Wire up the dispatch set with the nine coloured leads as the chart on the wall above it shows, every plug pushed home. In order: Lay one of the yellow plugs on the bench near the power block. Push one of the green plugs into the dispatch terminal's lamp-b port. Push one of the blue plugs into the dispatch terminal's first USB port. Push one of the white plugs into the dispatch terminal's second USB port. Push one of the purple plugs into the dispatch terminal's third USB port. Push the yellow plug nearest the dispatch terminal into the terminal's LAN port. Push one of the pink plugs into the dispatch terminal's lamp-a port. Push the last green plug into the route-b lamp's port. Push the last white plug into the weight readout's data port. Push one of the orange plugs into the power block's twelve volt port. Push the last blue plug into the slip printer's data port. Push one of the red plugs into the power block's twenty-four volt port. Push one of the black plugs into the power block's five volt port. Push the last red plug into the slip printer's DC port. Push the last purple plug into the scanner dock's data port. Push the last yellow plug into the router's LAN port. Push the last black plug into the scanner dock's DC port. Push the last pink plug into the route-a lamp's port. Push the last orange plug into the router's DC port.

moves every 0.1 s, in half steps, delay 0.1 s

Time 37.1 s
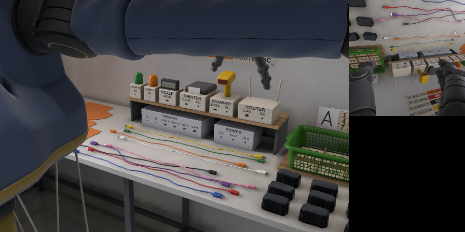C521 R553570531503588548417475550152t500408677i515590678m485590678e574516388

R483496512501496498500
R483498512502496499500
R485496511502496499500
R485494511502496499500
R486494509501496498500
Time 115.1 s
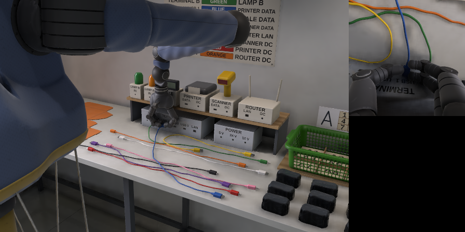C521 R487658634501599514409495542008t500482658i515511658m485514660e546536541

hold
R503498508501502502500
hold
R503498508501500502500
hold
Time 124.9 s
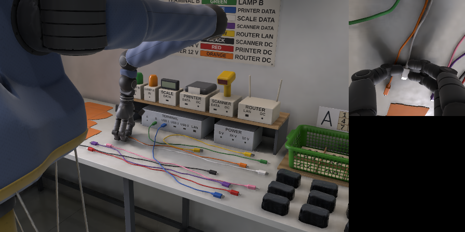C521 R444666616489599499467496406008t500481659i515510659m485513660e529532556

Rt500515492m500487494
hold
hold
hold
hold
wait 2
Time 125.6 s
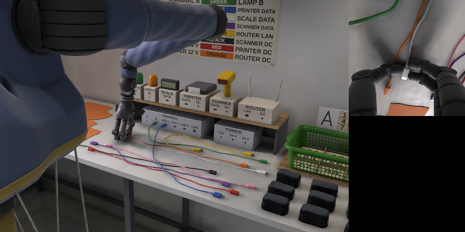C521 R444666616489599500467496406008t500481659i515510659m485513660e529532556

hold
R500490497
R500476497
R503452498
R507434495e516456488
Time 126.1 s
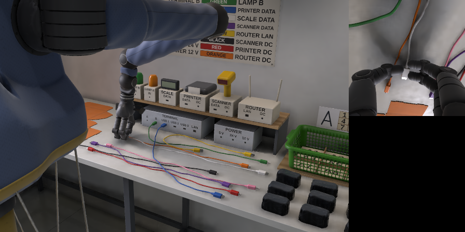C521 R445661615489599500467496406008t500481659i515510659m485513661e530529555

R513428494500510500500e521454485
R519434496500522500500
R527460496498530501500
R529486496498534501500
R532498497498536501500
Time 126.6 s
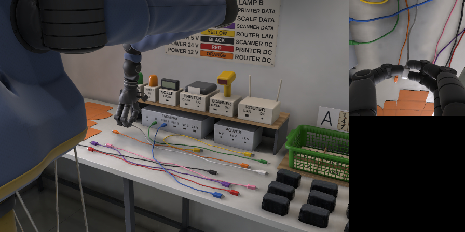C521 R451648614488599502448496415008t500481659i515510659m485513661e538522549

R531500495498536501500
R531502495498538501500
R531500495500538500500
R531500495500536500500e524506476
R531498495500536500500
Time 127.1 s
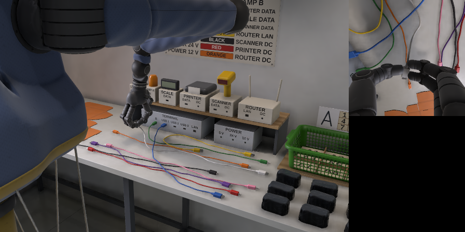C521 R460649613488599505422494437008t500481659i515510659m485513661e545525542

R531498495501536502500
R531498495501538502500
R531500495500538500500
R532500497500536500500
R529500496501536502500
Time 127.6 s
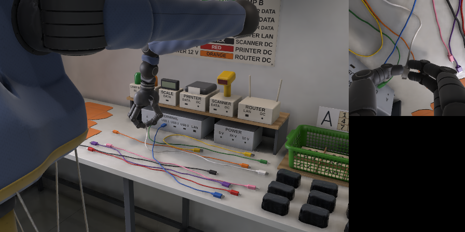C521 R469649613490599509405493468008t500481659i515510659m485513661e552528535

R531500495501536502500
R531500495500536500500
R531500495500538500500e517506478
R531500495503538500500
R531498495503538500500
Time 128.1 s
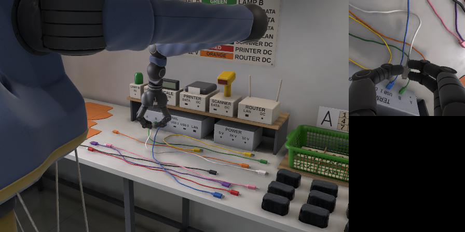C521 R478650612492599513400492503008t500481659i515510659m485513661e557530528

R531498495500536500500
R530500498500536500500
R533506506500534500500
R539512514502532499500
R539520531502522499500e498510501
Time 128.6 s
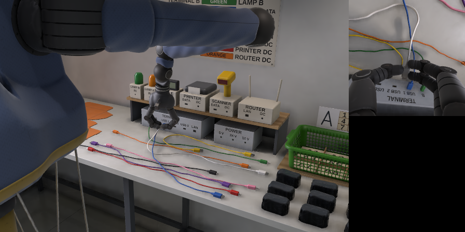C521 R488652613496599516407491535008t500481659i515510660m485513661e560533524

R534526542502512499500
R524522537
R513514525
R505506514
R501502504
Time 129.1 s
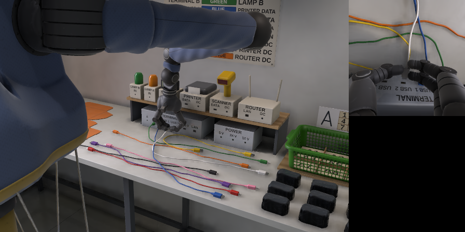C521 R495657621497599516409491540008t500481659i515510659m485513661e558536526

hold
R498498501
hold
hold
hold
R503494508498504501500
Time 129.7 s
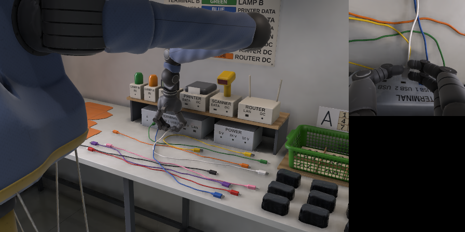C521 R495657622497599516409491540008t500481659i515510659m485513661e558536526

R507492517498506501500
R504496517498504501500
R501502509500502500500
R501504504
R501502504
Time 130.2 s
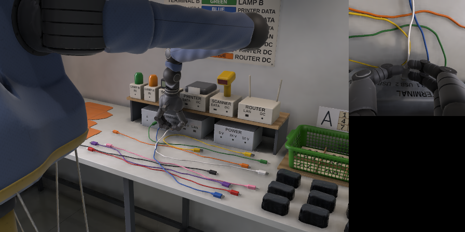C521 R496657625497599515410491543008t500481659i515510659m485513661e556536528

R501500504
R501498504
R501498504
R501498504
hold
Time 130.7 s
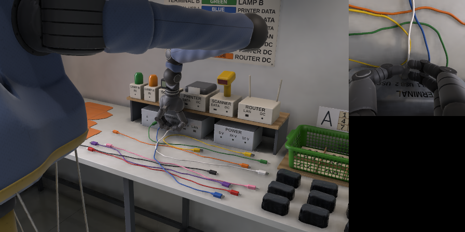C521 R497658626497599516410491543008t500481659i515510660m485513661e556537528

hold
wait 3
R502496503506500508500
R502496503508500514500
R502496503502500503500
R500498507495500489500t500515491i500489494m500485493
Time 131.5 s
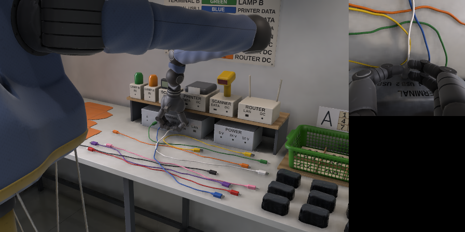C521 R497658626492598519411485542008t500482659i515510660m485514661e558538525

R497498510489500481500e462478554
R497496510489500481500
R501496509
R503498508499500498500
R505498507502500503500
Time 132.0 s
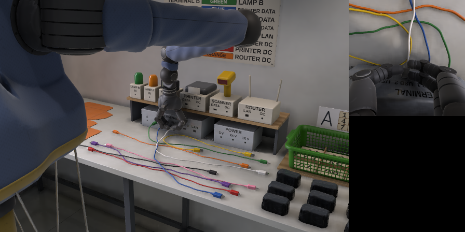C521 R497658627503599512410497543008t500481659i515510660m485513661e553535533

R506498508502500503500
R504498509502500503500
R504498509501500504500
R502498506502500506500
R502498506503502505500
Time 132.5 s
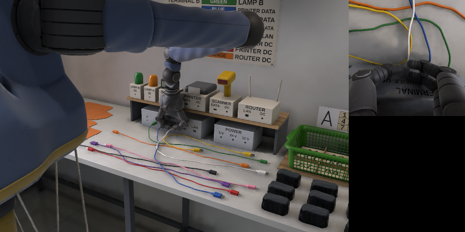C521 R498658628499599514410493543008t500481659i515510660m485513661e555536530

hold
R503500508501500502500
hold
hold
hold
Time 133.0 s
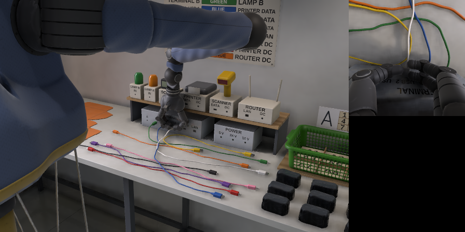C521 R498658628497599516410491543008t500481659i515510660m485513661e555536529

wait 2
R500498503
R497498500
Rt500511494i500495497m500491495
R499498498t500501498i500505499m500502497
Rt500495501i500511500m500509499
R497498500t500493501i500512501m500510499
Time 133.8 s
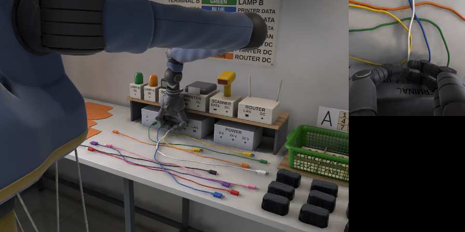C521 R498658627497599516410491543010t500481659i515512659m485515660e556536529

Rt500493501i500511501m500509500
Rt500497499i500505501m500504500
Rt500500499m500501500
R496494498m500499500
R493480490
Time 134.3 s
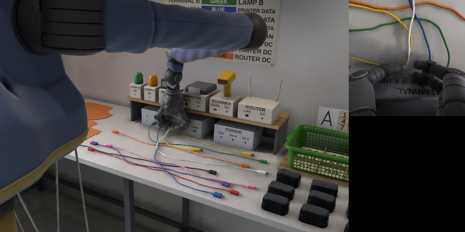C521 R498658628497599516410491543027t500475659i515523660m485524660e556536529

R487466482
R479462466
R471466455
R474474460
R482484474e505490494
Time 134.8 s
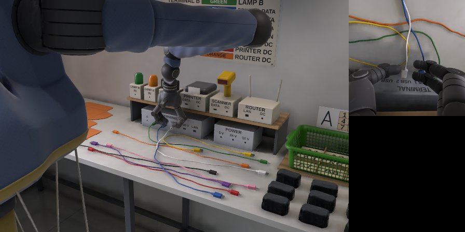C521 R493650620497599516410491543026t500475659i515523660m485523660e559533525

R490490485
R493494493
hold
hold
hold
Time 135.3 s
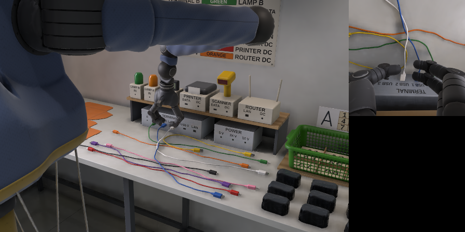C521 R491649617497599516410491543026t500475659i515523660m485523660e559531525

R486494483500498500500
R471492466500496500500t500498500i500502500m500502500
R454492459500486500500
R443492464500476500500i500501500
R439494477499468498500
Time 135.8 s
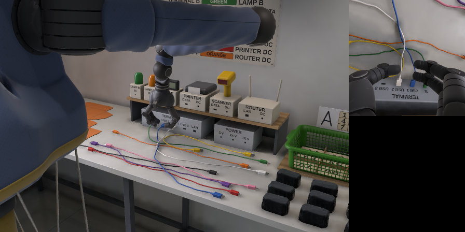C521 R483648609496599516406490534029t500474659i515525660m485525660e560532524

R442496487497466500500
R445498492497464500500e481496525
R445498492499464498500e477492531
R445498492499466498500
R444498493500464500500
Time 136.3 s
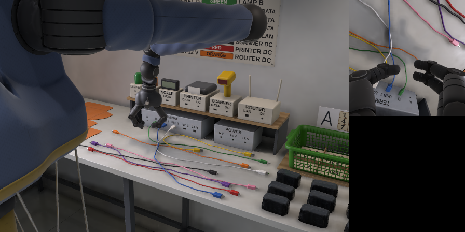C521 R468648607493599512400492502029t500473659i515525660m485525660e554530532

R445494495500464500500
R444496493499464498500
R444498493499464498500
R445498492499466498500
R445498492499466498500e472496530
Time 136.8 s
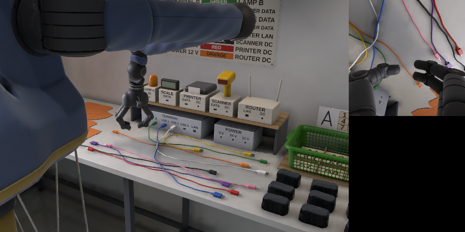C521 R454648605490599509405494468029t500473659i515525660m485525660e547530540

R444496493500464500500e469490532
R444498493500464500500e469492532
R443498491500464497500e467500530
R445496492500464497500e467498530
R445496495500466500500
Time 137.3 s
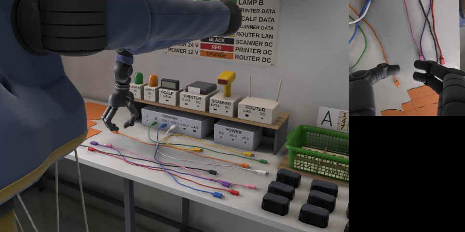C521 R439647603489599506421495439029t500473659i515525660m485525660e537527550

R444502490500466500500
R445494495502464499500
R444498493500464497500
R445498492500466497500
R445500492500466500500
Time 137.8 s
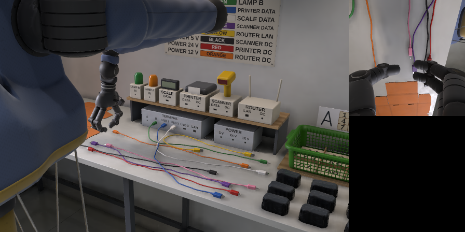C521 R425648601490599503446497416029t500473659i515525660m485525660e526526558

R447508494500466500500
R457528494502472499500e463512524
R469546495502482499500e468526517
R485542496500492500500e487526506
R493532497e494526502
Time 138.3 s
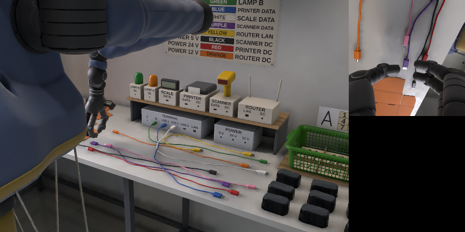C521 R415656600490599500465497407029t500473659i515525660m485525660e517530564

R497514500
R497504500
hold
R496500498500498500500
R499498498
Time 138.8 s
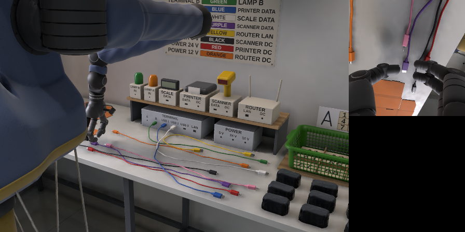C521 R415659600489599501465497406029t500473659i515525660m485525660e517532564

hold
hold
R497498500
R497500500
R498510501497498502500
R500518503492496503500
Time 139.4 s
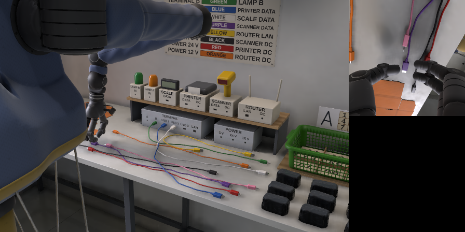C521 R415659600489599499466496406029t500473659i515525660m485525660e517533564

R502522503
R500522500498498501500
R497520500
R497514500500500500500
R497510500
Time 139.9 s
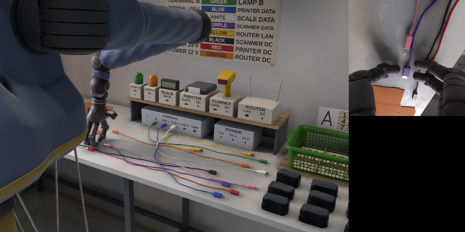C521 R416665601488599496468493406029t500473659i515525660m485525660e517537564

R497506500
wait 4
Rt500499501i500501500
hold
hold
Rt500499502
R495500496500498500500
R492500496
R492500496500498500500
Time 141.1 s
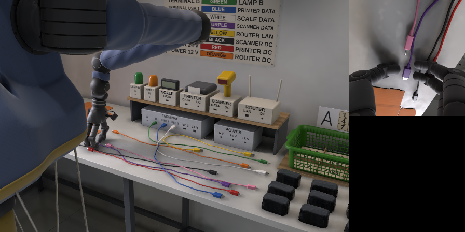C521 R416666601488599497468493405029t500474659i515525660m485525660e516537564

Rt500499501
R496500498498498501500
Rt500503500i500496500m500496500
Rt500505500i500495500m500495500
Ri500495500
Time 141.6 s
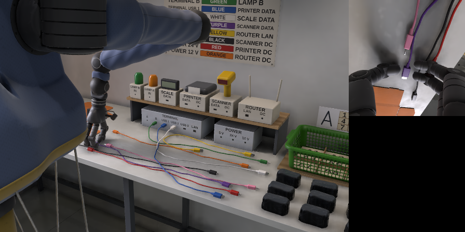C521 R415666601487599496469492405024t500476659i515522660m485522660e516537564

Rt500503500i500495500m500495500
Rt500502500i500495500m500495500
Rt500502500i500495500m500495500
Rt500503500i500495500m500495500
Rt500504500i500495500m500495500
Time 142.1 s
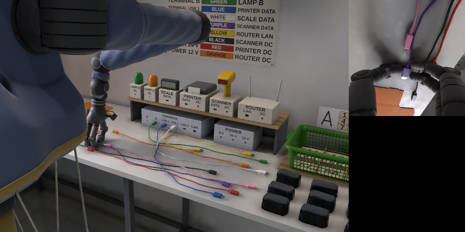C521 R415666600487599496469492405013t500480658i515515660m485516660e516537564

Rt500504500i500495500m500495500
Rt500499500i500495500m500501500
Rt500503498i500497498m500497498
Rt500509495i500493496m500492496
Rt500514493i500490494m500488494
Rt500514492i500489494m500488494
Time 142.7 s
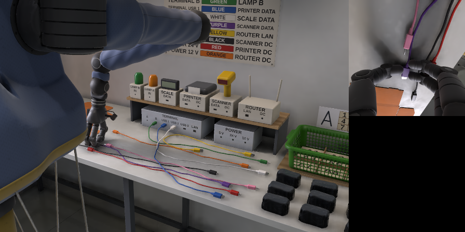C521 R415666600487599496469492405009t500481658i515512660m485514660e516537564

Rt500514492
Rm500488494
hold
hold
R499490498
R499478498
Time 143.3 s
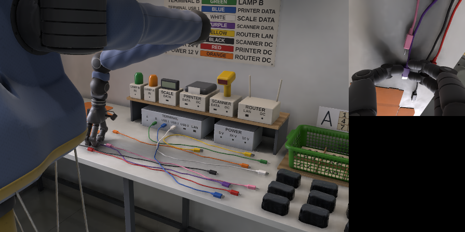C521 R415665600487599496469492405008t500482659i515511659m485514660e516537564

R502456496
R508438494500502500500
R519422499500508500500e525446490
R529420499499516498500
R543436502499526498500
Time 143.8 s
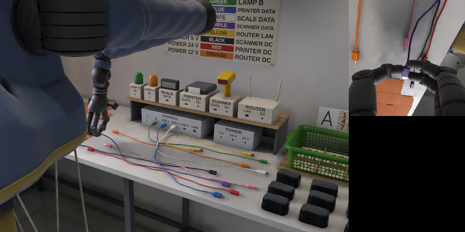C521 R419649600487599497464493407008t500482659i515511659m485514660e522526561

R556458502498534501500
R560472502498536501500
R561472503500536500500
R558472503500534500500
R558474503500536500500
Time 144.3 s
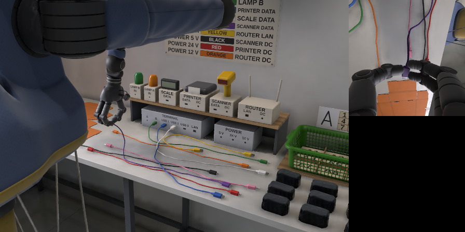C521 R436640601486599502436492424008t500482659i515511659m485514660e537522550

R559480500500536500500e548492457
R559484500500536500500
R560490502500536500500
R560498502500536500500
R558500503500534500500
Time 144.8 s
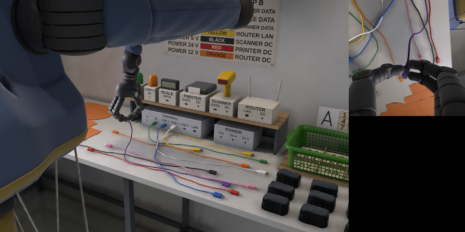C521 R453637602486599506414491450008t500482659i515511659m485514660e549522538

R557504501502534499500
R557510501502536499500e533512460
R557516501500536500500e531510461
R560518502500536500500
R560518502502536499500
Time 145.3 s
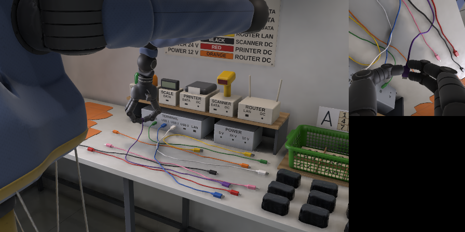C521 R469641602489599510402491481008t500482659i515511659m485514660e558525528

R558514503502536499500
R557518501502536499500
R558516503502536499500
R559516500502536499500
R559518500502536499500e520512466
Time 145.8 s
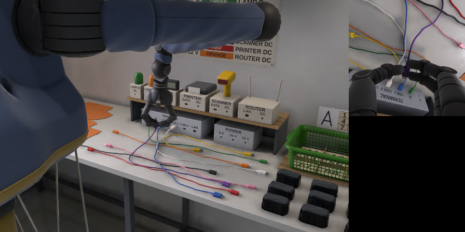C521 R486646603493599514401491515008t500482659i515511659m485514660e564529518

R557518504502534499500e516510471
R559522515502532499500e513516476
R557528526500526500500e507524485
R550530536500516500500e497520502
R536528541502508499500e492516510
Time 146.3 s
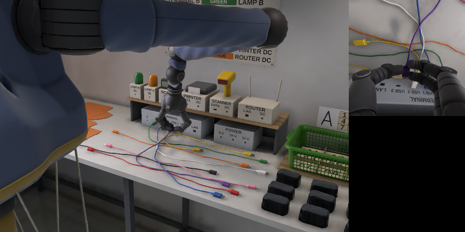C521 R502653609496599516408491539008t500482659i515511659m485514660e566533514

R521520534
R512512521
R505504511
R501500504
R498498501
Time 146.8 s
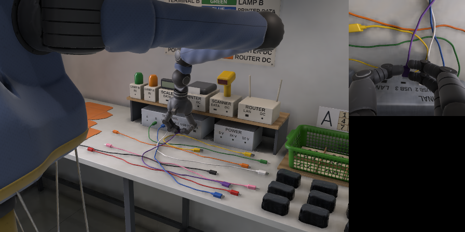C521 R506657615497599516409491540008t500482659i515511659m485514660e564534516

hold
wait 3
R502498506499504498500
R505498511499506498500
R505496514497506500500
R504496512497506500500
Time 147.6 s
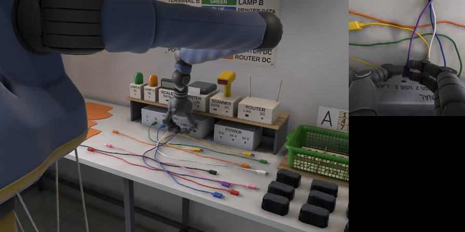C521 R507657616498599516410491543008t500482659i515511659m485514660e563535518

R502498510499504498500
R500502507
R500504507
R501502504
R501500504
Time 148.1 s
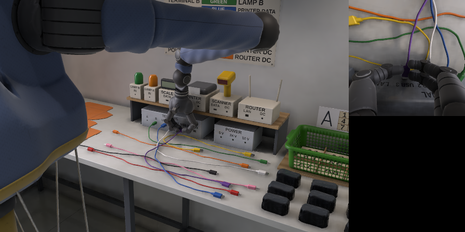C521 R508658619499599515411492545008t500482659i515511659m485514660e562535520

R501498504
R501498504
R501498504
hold
hold
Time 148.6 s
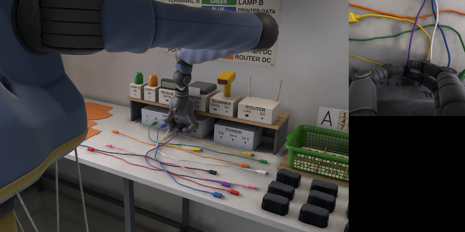C521 R508658620499599515411492545008t500482659i515511659m485514660e562535520

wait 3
R502496503504500509500
R502498503508500514500
R503496505502500503500
R502496506494500487500
R499498508489500481500e466482556
